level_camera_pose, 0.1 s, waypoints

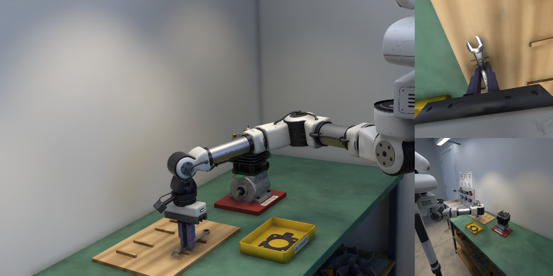R -91 648 1390, 0 100 -1, -83 0 56, 13. Base. Camera 680, -1 25 97, 100 6 0
R477662598500600499417500556013 B500500500

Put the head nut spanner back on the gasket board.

R477663598500600499418500557000
